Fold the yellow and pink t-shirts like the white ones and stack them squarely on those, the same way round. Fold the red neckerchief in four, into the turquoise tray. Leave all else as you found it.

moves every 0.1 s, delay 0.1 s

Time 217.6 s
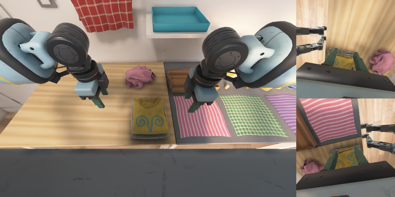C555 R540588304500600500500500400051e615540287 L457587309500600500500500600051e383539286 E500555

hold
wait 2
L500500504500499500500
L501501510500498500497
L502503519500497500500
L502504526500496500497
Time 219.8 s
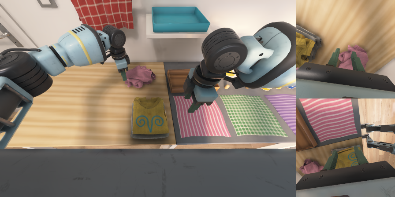C555 R540588304500600500500500400051e615540287 L468608364500600499461501592037e422550304 E500555

L504508509501497500500
L502504504
hold
hold
hold
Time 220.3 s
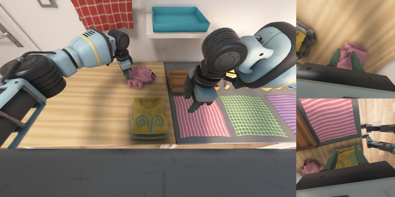C555 R540588304500600500500500400051e615540287 L470612367500600500458500591034e425551304 E500555

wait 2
R499500503501502500500 L499498499
R498500506502504500497 L497497497
R496501511502507500500 L494495494500501500500
R495501516503510501500 L492493491
R494502521504514501500 L490490489500502500500
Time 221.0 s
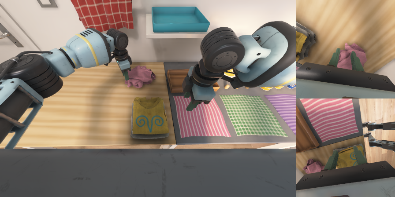C555 R539588308500600502492502400048e613540289 L468610366500600500459499591034e420550304 E500555

R493503523505516501497e492498506 L489489488499503500503
R492504524505516501500e491498506 L489489487e479492495
R492504525505516502500 L488489487500502500500
R493505525505516502500 L488488487500503500500
R493506525505516502497 L488489486500503500500
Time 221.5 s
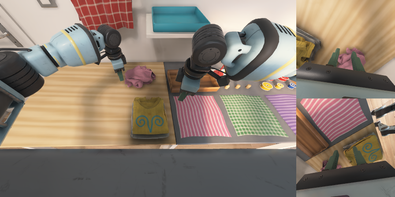C555 R535590319500599510467510406045e609540291 L462605360500600500462499592037e411547301 E500555

R492506525505515503500 L488490486500502500500
R493506525505515503500 L487490486499502500503
R493507525505516503500 L487490487499503500500
R492507525506516503497 L487490487500503500500
R492508525506515504500 L487490486500503500500
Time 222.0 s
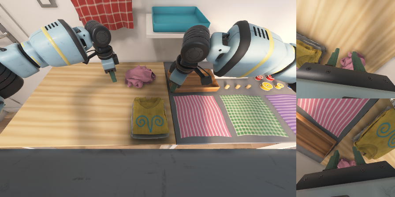C555 R531594334500598520438516423039e602543295 L455598352500600500467500594040e399544296 E500555

R493508525505515504500e490503505 L487490486
R493509525505515504500 L487491486500502500500
R493509525505516505500 L487491486501503500504
R492511525505515505500 L487491486502503500500
R492511526505515505497 L487490486502503500500
